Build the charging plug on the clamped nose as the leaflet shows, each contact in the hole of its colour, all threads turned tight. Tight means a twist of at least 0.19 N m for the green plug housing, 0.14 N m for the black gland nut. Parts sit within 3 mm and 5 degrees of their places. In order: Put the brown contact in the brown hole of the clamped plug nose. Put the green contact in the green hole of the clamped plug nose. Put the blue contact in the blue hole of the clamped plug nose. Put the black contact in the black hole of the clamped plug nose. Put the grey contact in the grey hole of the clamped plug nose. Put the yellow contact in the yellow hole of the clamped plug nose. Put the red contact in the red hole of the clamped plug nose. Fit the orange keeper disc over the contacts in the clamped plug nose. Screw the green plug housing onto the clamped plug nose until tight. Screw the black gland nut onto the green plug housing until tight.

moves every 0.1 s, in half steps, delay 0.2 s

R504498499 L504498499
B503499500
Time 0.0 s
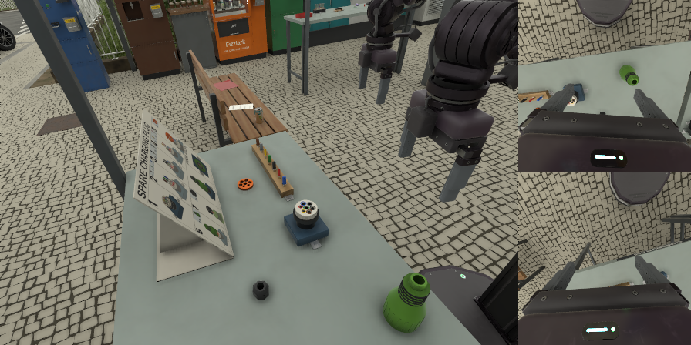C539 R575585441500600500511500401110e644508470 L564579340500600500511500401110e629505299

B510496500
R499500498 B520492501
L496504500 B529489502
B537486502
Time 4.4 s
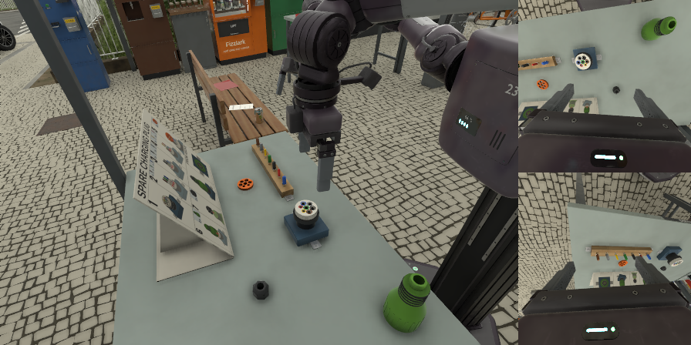C539 R517605488470586459565487425110e612548506 L518579350500600500513500401110e584505309

R459568450503452525500
R454562439506448526500e438560490
R453556430510444526500e428552481
R447544422514442529500e421540475
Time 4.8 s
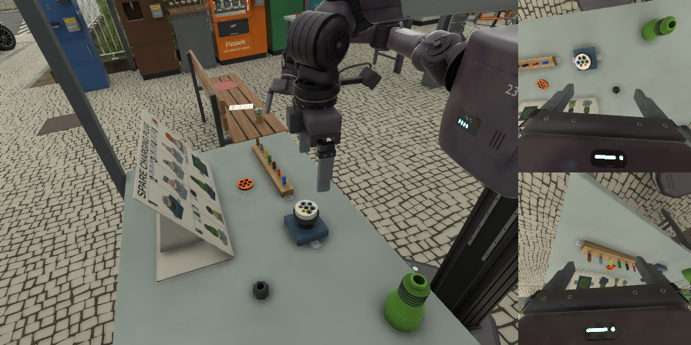C539 R507621478471581449589502454110e602563506 L518579350500600500513500401110e585505309

R447534420518440529500e418526468
R447524422521440531500e421510465
R446514424523438532500e419498459
R447504433528438532500e422486456
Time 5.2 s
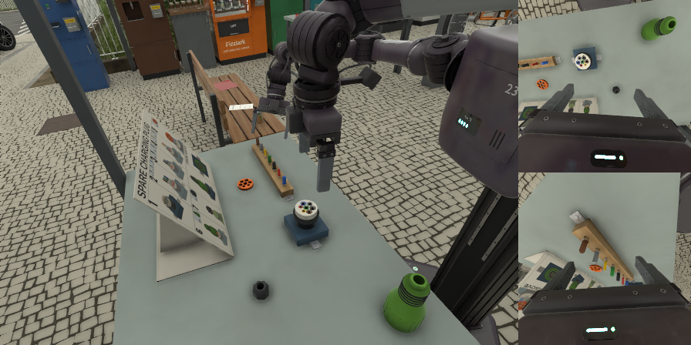C539 R495629461478582448597526499110e585568499 L518579350500600500513500401110e584505309

R451496442531440529500e424474450
R458490454534444525500e433464451
R468486468533450519500e440460453
R478484487531458513500e454456454
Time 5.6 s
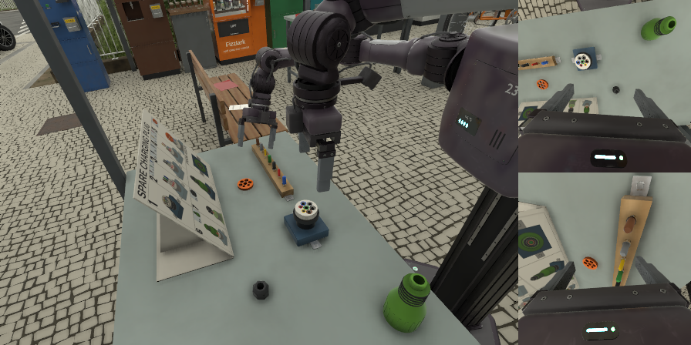C539 R482629448482590460575539553110e570563490 L518579350500600500513500401110e585505309

R491488504528468506500e463460461
R495486521526478500500e470458462
R496480538525486499500e475456465
R496474555527490498500e480456467
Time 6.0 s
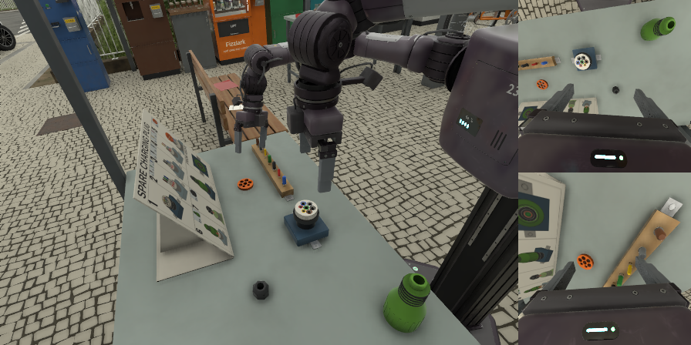C539 R482629446488595471562530573110e563554482 L519579349500600500513500401110e585505309

R499470569526492496500e483454468
R503468583529496497500e484456470
R516484562525496492500e484466470
R517488543520500492500e487474473
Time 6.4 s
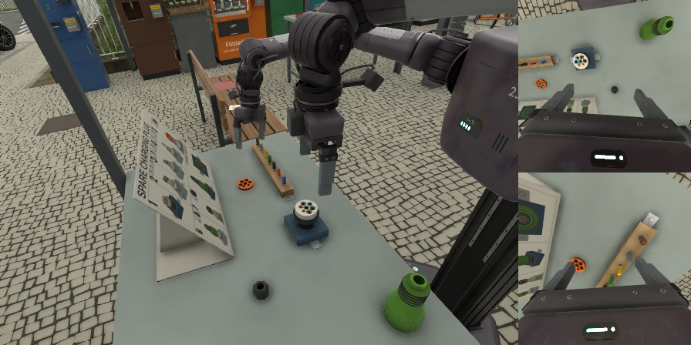C539 R482624457493598484562517577110e561546478 L518579350500600500513500401110e584505309

R516484528517502493500e488478475
R515482522513502495500e492480480
R514484525509504496500
R511488523507504497500
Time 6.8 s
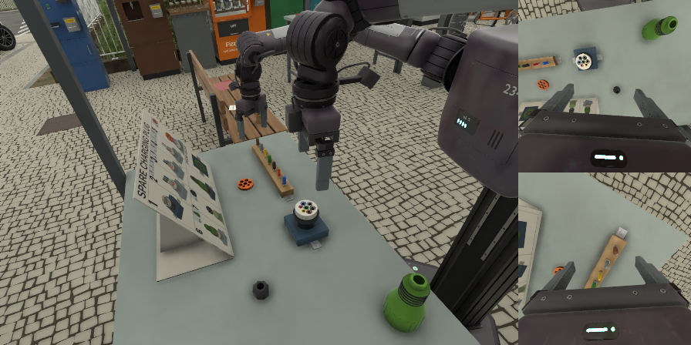C539 R485621465498600496563505578110e560541475 L518579350500600500513500401110e585505309

R509490518506502498500
R506492510504502499500
R506496504
hold
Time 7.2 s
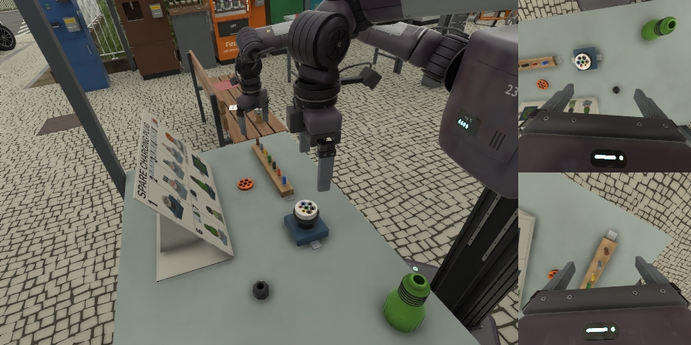C539 R486620470500600500565500576110e560539474 L518579350500600500513500401110e585505309

hold
hold
hold
hold
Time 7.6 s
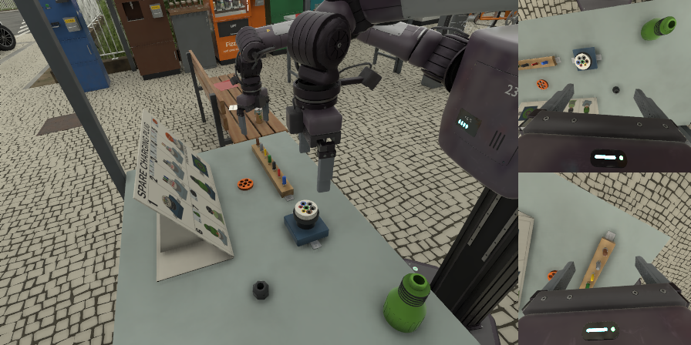C539 R486619470500600500565500576110e560539475 L518579350500600500513500401110e585505309

hold
R505496496
R507494495
hold
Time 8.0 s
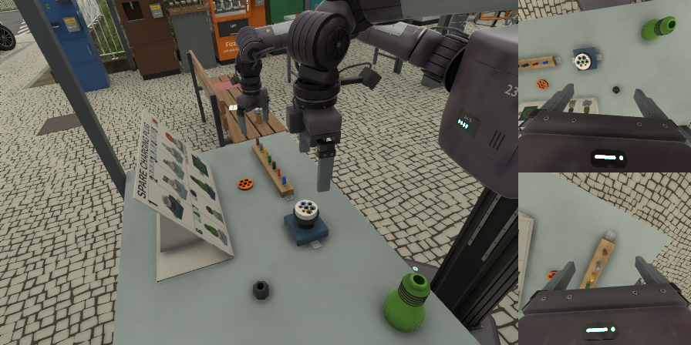C539 R486619469500600500565500576110e560539475 L518579350500600500513500401110e585505309

hold
hold
hold
hold
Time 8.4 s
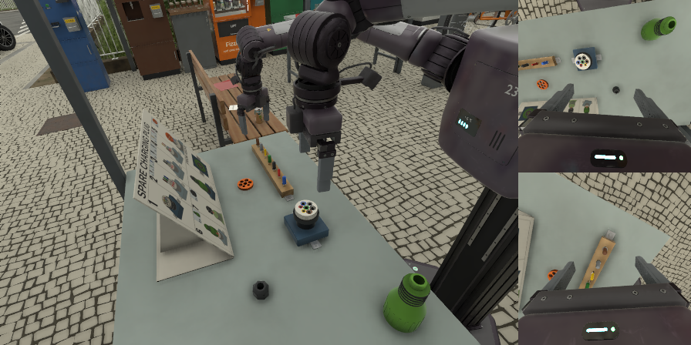C539 R487619469500600500565500576110e561539475 L518579350500600500513500401110e585505309

R504498499
hold
hold
hold
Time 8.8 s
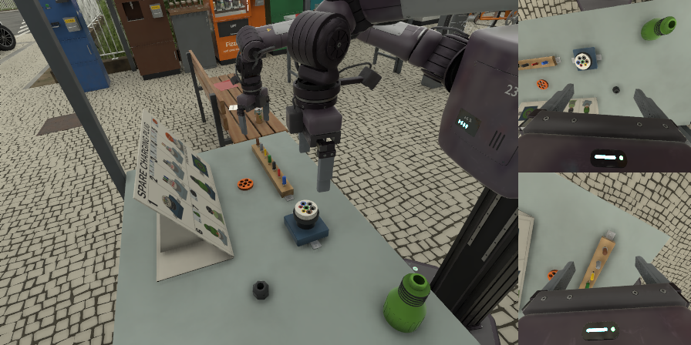C539 R487619469500600500565500576110e561539475 L518579350500600500513500401110e585505309

hold
hold
hold
hold
